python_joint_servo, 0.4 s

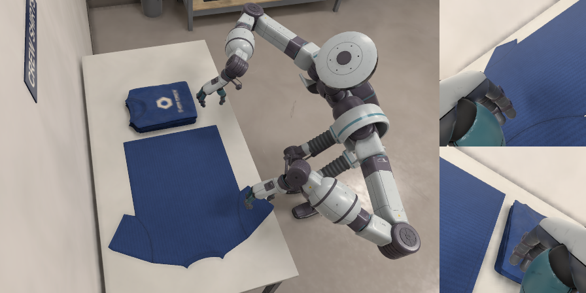R joints 137 61 -90 128 -113 87 -104, 664 -222 160, -5 -1 -100, 98 -17 -5, 68, tips 22 14 153, 30 103 155, 6 102 155. L joints 89 81 -41 135 66 -79 51, 602 346 139, 0 0 -100, -100 1 0, 68, tips 21 -14 153, 30 -102 155, 6 -102 155. Torso joints 291. Base. Camera 1028 937 1509, -20 -54 -82, -96 27 6
right.servo_j([2.393, 1.067, -1.578, 2.234, -1.976, 1.517, -1.811])
right.gripper.move(0.068)
right.move_thumb(0.022, 0.014, 0.153)
right.move_index(0.030, 0.103, 0.155)
right.move_middle(0.006, 0.102, 0.155)
left.servo_j([1.551, 1.421, -0.717, 2.348, 1.158, -1.372, 0.884])
left.gripper.move(0.068)
left.move_thumb(0.021, -0.014, 0.153)
left.move_index(0.030, -0.102, 0.155)
left.move_middle(0.006, -0.102, 0.155)
torso.move(0.291)
base.move(0.000, 0.000, 0.000)

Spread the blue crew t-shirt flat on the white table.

right.servo_j([2.334, 1.035, -1.621, 2.264, -2.072, 1.418, -1.806])
right.gripper.move(0.054)
right.move_thumb(0.021, 0.024, 0.153)
right.move_index(0.030, 0.095, 0.155)
right.move_middle(0.006, 0.098, 0.154)
left.servo_j([1.484, 1.508, -0.740, 2.431, 1.121, -1.283, 0.949])
left.gripper.move(0.055)
left.move_thumb(0.021, -0.020, 0.153)
left.move_index(0.030, -0.095, 0.155)
left.move_middle(0.006, -0.094, 0.155)
